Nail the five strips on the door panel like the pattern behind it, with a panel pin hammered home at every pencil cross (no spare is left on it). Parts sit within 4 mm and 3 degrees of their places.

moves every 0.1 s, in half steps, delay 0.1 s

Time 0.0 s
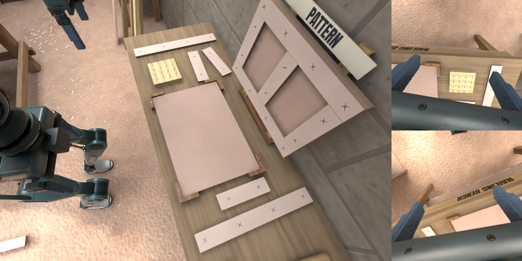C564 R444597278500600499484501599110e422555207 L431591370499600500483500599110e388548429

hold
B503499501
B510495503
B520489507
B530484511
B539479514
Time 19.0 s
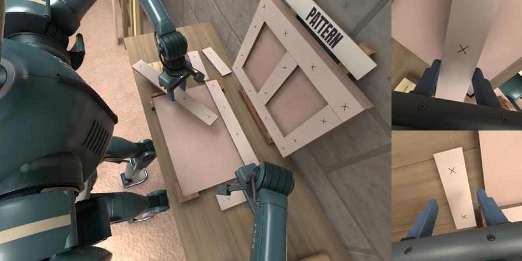C564 R548643267500600500468500595061e519575199 L495643349500600500427500432049e459564413

L498498403500536502500
L500500401500536502500
L500504399500536500500
L498512403502534500500
L497518409506528503500
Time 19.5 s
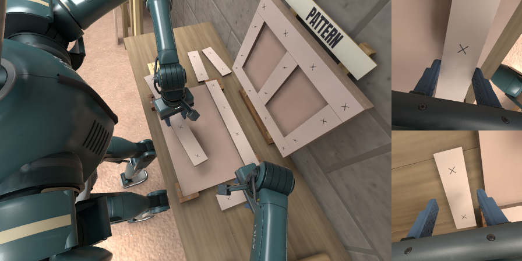C564 R548643267500600500468500595061e519575199 L494644325500600501410500457049e479565393

L498520427506520503500
L499518449504512503500
L499512476
L501504494502502500500
hold
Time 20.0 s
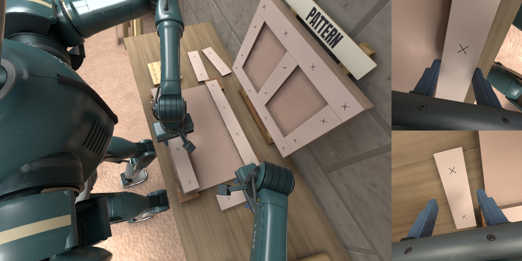C564 R548643268500600500467500595061e519575199 L494648313498600505406500467049e487568380

hold
L500508502
L500516500
L500520500e503504496
L500520498
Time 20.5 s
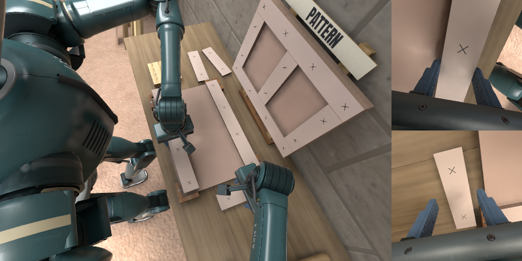C564 R548643267500600500468500595061e519575199 L494651313498600505406500467049e488569380

L504512488
L505504478
L504502482498498500500
L503504490494500497500
L503504492490500497500
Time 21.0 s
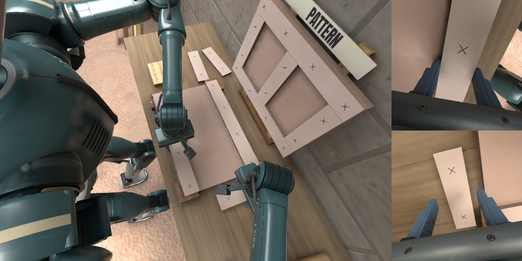C564 R548643268500600500467500595061e519575199 L495654311498600505406500467049e489571377

L501502492
L493500491
L487498492494500497500
hold
L497500495
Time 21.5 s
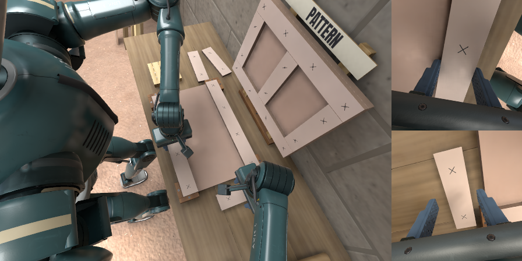C564 R548643267500600500468500595061e519575199 L494654310500600502406501467049e488571379

hold
hold
L500498500500500500500
hold
hold
hold
L500500500500500500512
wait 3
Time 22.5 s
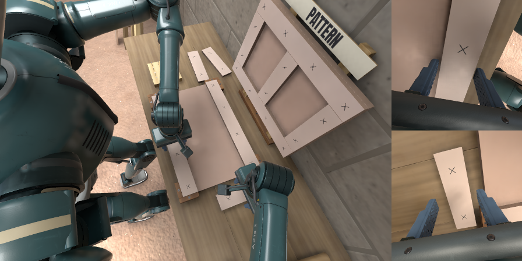C564 R548643267500600500468500595061e519575199 L494654310500600502406501467061e488571379

L498492500498500500500
L498470500498500502500
L502454514
L511458548500500500500
L519468579
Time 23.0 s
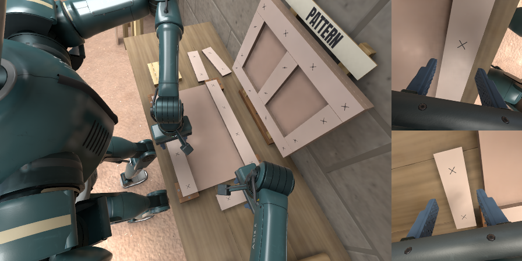C564 R548643267500600500468500595061e519575199 L494647313499600501406500467061e485567384

L524480600500502500500
L526488605
L528490605500502500500
L530492605e436492566
L528494605500502500500
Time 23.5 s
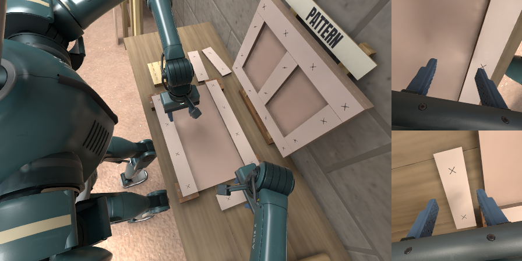C564 R548643267500600500468500595061e519575199 L500643340500600500405500468061e469565406

L527494607
L527494607500502498500
L528496605
L526498605502502500500
L526500605
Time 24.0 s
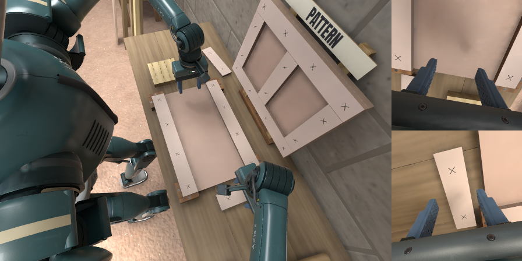C564 R548643267500600500468500595061e519575199 L507641368500600499405500469061e453566417

L526502605502502500500e469504516
L528504605e474502513
L527508599500502500500e485508508
L522512588e491508505
L517512569502502500500e498506502
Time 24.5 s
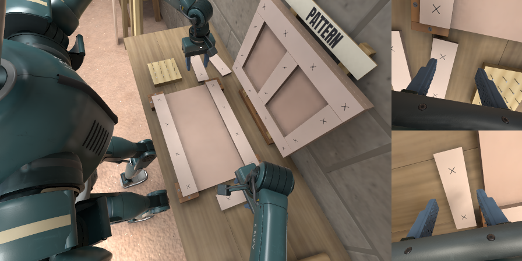C564 R548643267500600500468500595061e519575199 L514643398499600500404499471061e446568421

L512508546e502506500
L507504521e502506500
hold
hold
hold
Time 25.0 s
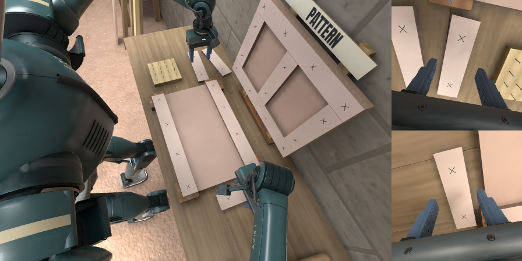C564 R548643267500600500468500595061e519575199 L516644404499600501404499471061e446569421

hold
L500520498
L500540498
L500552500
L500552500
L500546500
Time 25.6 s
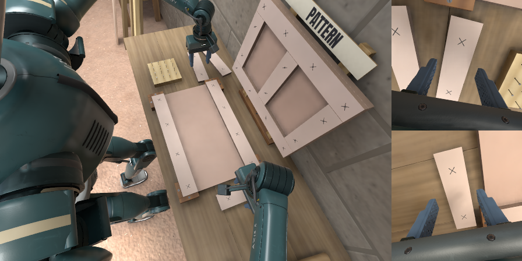C564 R548643267500600500468500595061e519575199 L516653404499600501404499472061e448573420

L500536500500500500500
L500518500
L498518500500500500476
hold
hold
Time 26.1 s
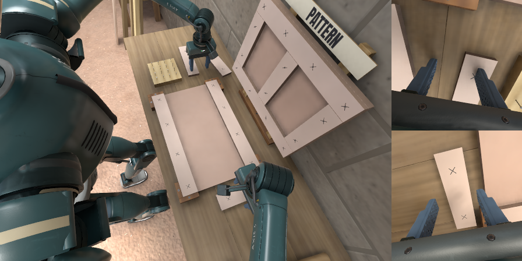C564 R548642267500600500467500595061e519575199 L515657404498600500404498472053e449575420

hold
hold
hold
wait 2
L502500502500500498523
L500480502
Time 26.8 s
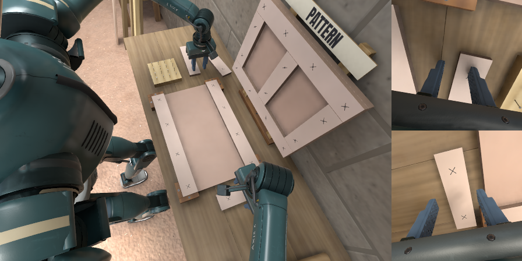C564 R548643267500600500468500595061e519575199 L516656404498600500404498472042e449575420

L490458499
L479446493
L473460492
L473476492
L482490496
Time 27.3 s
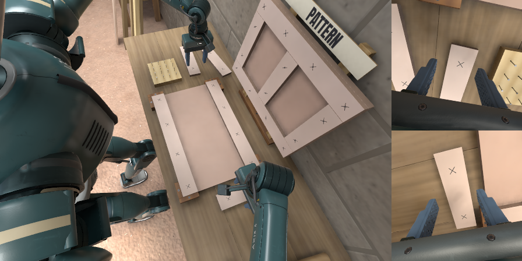C564 R548643267500600500468500595061e519575199 L511647402499600500404499472061e442571423

hold
L500500500
hold
L499502504
L495508523e492500503
L488518543e483502506
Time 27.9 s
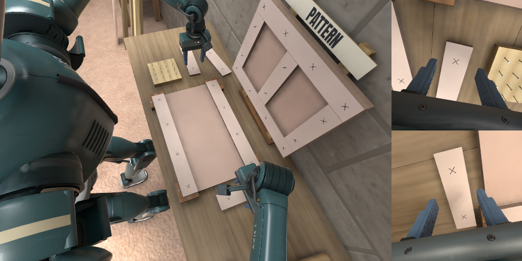C564 R548643267500600500468500595061e519575199 L509648405499600500404499472061e441571423

L485534548
L488548543
L493550523
L497542508
L500524500
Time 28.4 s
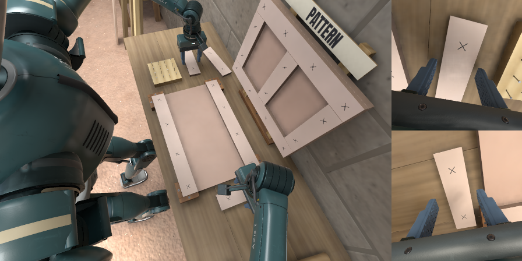C564 R548643267500600500468500595061e519575199 L507658412498600500404499472061e439575424

hold
hold
L500500500500500500477
hold
hold
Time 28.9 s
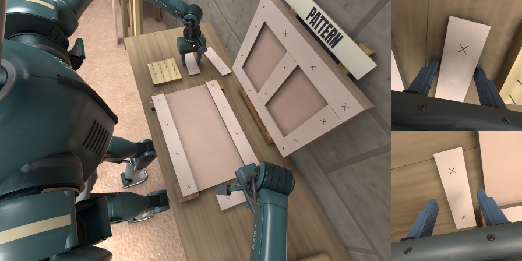C564 R548643267500600500468500595061e519575199 L507659412499600500404499472050e439575424

hold
hold
hold
L500476500
L501450496500498500500
L504434474500490498500
